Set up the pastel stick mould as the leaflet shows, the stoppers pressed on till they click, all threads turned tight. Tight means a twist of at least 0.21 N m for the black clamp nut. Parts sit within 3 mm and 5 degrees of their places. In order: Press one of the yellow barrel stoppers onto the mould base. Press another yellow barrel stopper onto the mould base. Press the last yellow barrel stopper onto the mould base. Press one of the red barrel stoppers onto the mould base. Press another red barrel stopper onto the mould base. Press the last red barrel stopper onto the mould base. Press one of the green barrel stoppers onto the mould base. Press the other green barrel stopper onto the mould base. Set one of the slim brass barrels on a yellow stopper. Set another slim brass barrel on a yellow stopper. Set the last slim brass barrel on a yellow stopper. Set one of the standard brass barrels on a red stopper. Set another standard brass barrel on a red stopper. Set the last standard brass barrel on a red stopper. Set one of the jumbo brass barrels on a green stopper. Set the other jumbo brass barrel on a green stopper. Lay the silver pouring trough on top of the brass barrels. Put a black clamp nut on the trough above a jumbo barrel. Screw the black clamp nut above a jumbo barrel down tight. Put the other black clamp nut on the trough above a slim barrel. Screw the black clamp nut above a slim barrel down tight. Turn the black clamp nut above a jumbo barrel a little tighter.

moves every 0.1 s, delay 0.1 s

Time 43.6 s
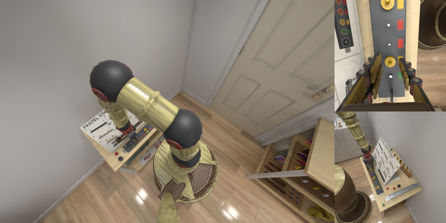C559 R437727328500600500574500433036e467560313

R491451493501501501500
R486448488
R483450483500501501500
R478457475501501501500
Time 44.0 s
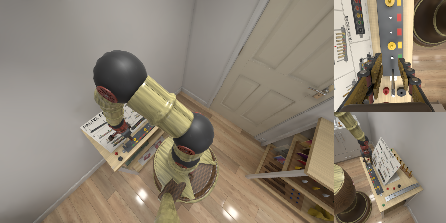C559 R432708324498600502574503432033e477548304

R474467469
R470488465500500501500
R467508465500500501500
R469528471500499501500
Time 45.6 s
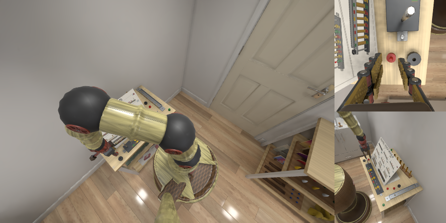C559 R405724302495600505574507433033e456561293

hold
hold
hold
R502507500
R502515500
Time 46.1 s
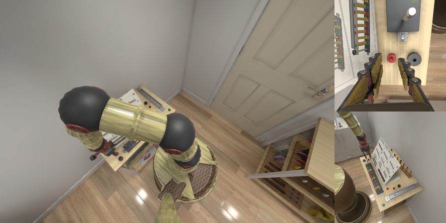C559 R406724302495600505574507433033e456561293

R502520500501500500500
R501517500
R502510499
hold
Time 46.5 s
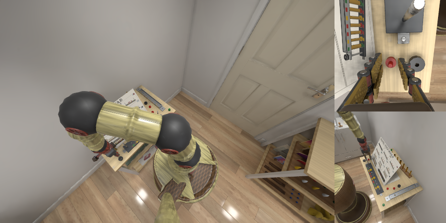C559 R406732302495600506574507434033e451567293

hold
R502499500500500501467
hold
hold
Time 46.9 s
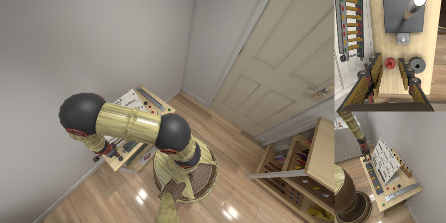C559 R406733302494600506574508434033e451568293

hold
hold
R501498501500500500500
hold
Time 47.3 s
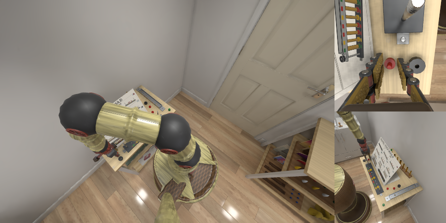C559 R406733302494600505574508433025e451568293

hold
R501499500
hold
R501498499
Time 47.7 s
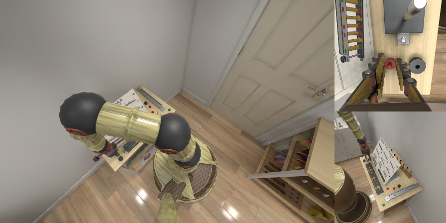C559 R406733302494600505574508433021e451567293

R501494500
R501489500
R501483500
R501481500
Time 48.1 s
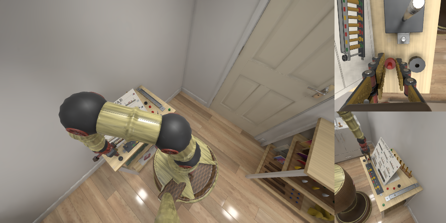C559 R406731302494600505574508434021e452566293

R501486500
hold
hold
hold
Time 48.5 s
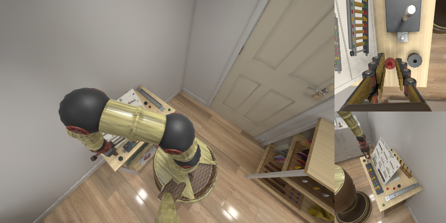C559 R405726302494600505574508433021e454563293

R503489509
R505479518
R507468530
R510466538500501500500
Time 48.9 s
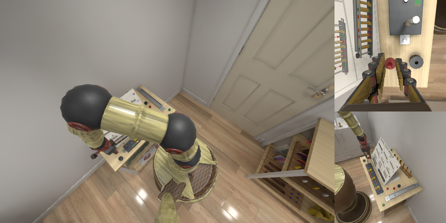C559 R407723306494600505574508434021e458560295

R516469543500501499500
R523477543
R533491539
R541504535
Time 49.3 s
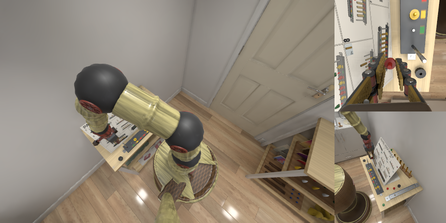C559 R412711322494600505574508433021e468552302

R547515529
R549520523500500499500
R548524516
R544527509
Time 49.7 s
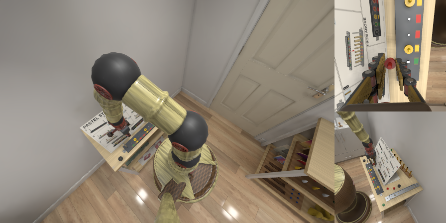C559 R429716334494600504574507433021e473552310

R534526501501499500500
R522521495
R511511495
hold
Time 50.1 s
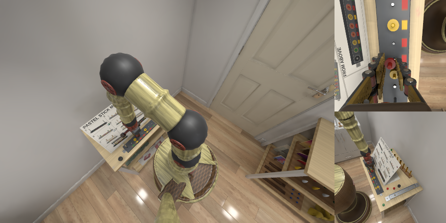C559 R443726336494600505574507434021e472557316

R502499500
R502499500
hold
hold
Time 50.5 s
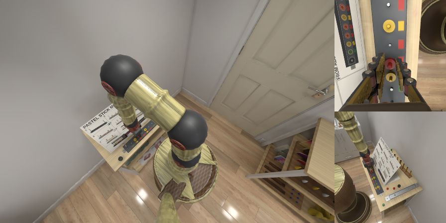C559 R444727335494600505574507434021e472558316

R501500500
R501502500
R502504500
R502505500
hold
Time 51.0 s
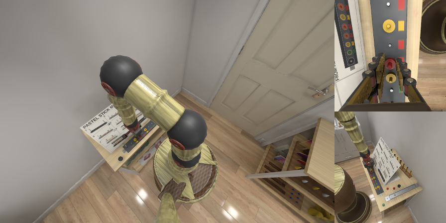C559 R444728335495600505574507434021e472559316

hold
hold
hold
hold
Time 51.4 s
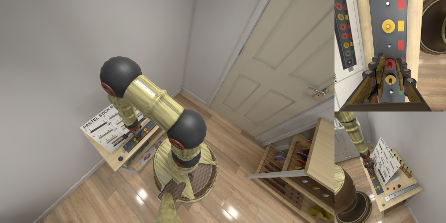C559 R444729335494600505574507434021e471560317

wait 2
R502501500
R502503500
R502504500
R502506500
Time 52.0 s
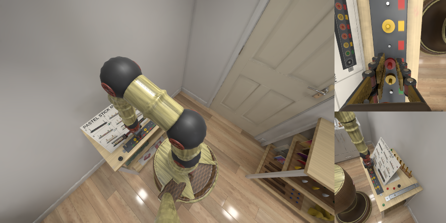C559 R444730335494600505574508434021e471560317

R502507500
hold
hold
R502502500
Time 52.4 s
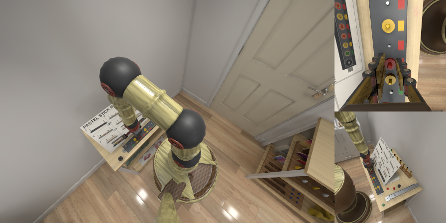C559 R443730336495600505574507434021e470561318

R502499500
R502497500500500500500
hold
R502496500
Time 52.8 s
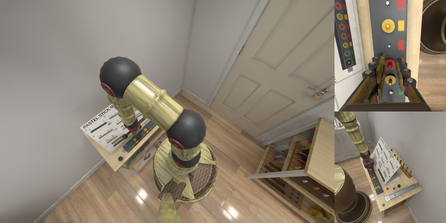C559 R444730335495600505574507434021e471560317

hold
hold
R502497501
R502498501500500500515
hold
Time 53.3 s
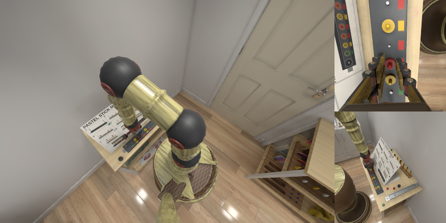C559 R444730335495600504574507434021e471560317

hold
hold
hold
R502498500
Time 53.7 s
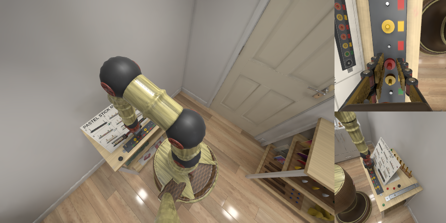C559 R444730335495600504574506434028e471560317

hold
hold
R501497501
R503490504
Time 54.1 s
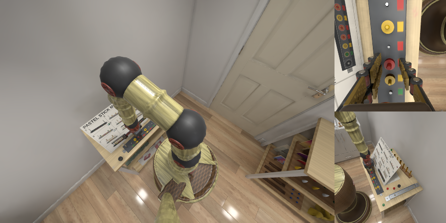C559 R444730335495600505574507434036e471560317

R507481510500500500503
R514475523
R519473534499501500500
R521474542499501499500
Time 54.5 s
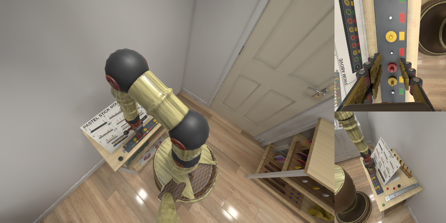C559 R448722342495600505574507434036e476555318

R521476545
R520477546499500498500
R520477547
R521478547
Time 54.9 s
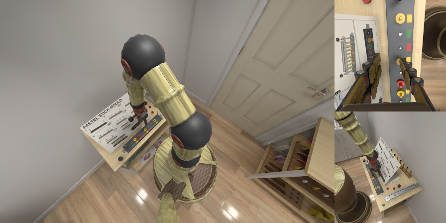C559 R456713359496600502574505433039e487550323

R522480546500500498500
R522482546
R522486546500501498500
R521500544500501498500
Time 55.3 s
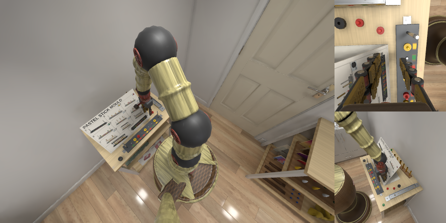C559 R464705378497600502574503433039e494548328

R518517538499500498500
R509535525
R499543514500499498500
R495539504
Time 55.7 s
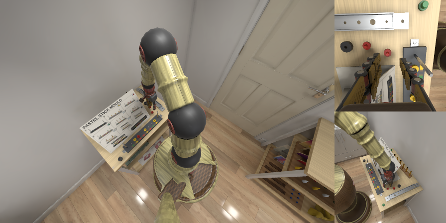C559 R469714392499600499574501433039e495555340

R495527500
R497512498
hold
R500499498
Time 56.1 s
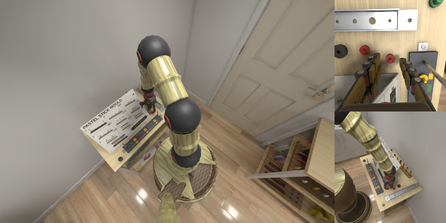C559 R468724392500600500574500433039e491563347

hold
hold
R500499500
hold
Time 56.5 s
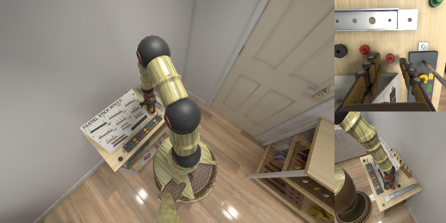C559 R468724392500600500574500433039e490563347

R499499499
hold
hold
hold
R500506499
